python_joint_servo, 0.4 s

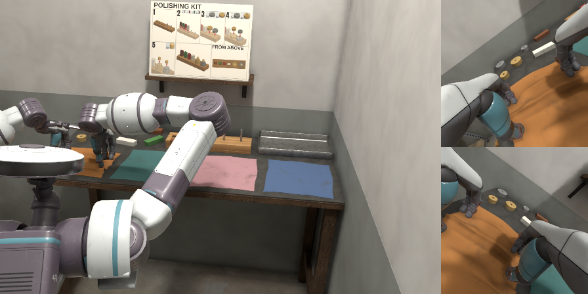R joints -10 146 69 114 78 -77 92, 783 -51 822, 0 1 -100, 98 -21 0, 40, tips 21 30 154, 30 86 155, 6 93 155. L joints 139 47 -75 108 69 -82 49, 836 127 821, 0 0 -100, -98 21 0, 54, tips 22 -22 153, 29 -94 155, 6 -99 155. Torso joints 96. Base. Camera -729 -361 1582, 90 -9 -43, -9 -100 3
right.servo_j([-0.167, 2.544, 1.198, 1.991, 1.367, -1.351, 1.612])
right.gripper.move(0.040)
right.move_thumb(0.021, 0.030, 0.154)
right.move_index(0.030, 0.086, 0.155)
right.move_middle(0.006, 0.093, 0.155)
left.servo_j([2.424, 0.812, -1.307, 1.893, 1.212, -1.424, 0.858])
left.gripper.move(0.054)
left.move_thumb(0.022, -0.022, 0.153)
left.move_index(0.029, -0.094, 0.155)
left.move_middle(0.006, -0.099, 0.155)
torso.move(0.096)
base.move(0.000, 0.000, 0.000)

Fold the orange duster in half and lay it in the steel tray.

right.servo_j([-0.165, 2.542, 1.198, 2.006, 1.379, -1.355, 1.623])
right.gripper.move(0.000)
right.move_thumb(0.026, 0.070, 0.139)
right.move_index(0.029, 0.059, 0.146)
right.move_middle(0.006, 0.073, 0.150)
left.servo_j([2.422, 0.821, -1.304, 1.910, 1.219, -1.432, 0.865])
left.gripper.move(0.038)
left.move_thumb(0.022, -0.038, 0.152)
left.move_index(0.029, -0.084, 0.153)
left.move_middle(0.006, -0.098, 0.154)
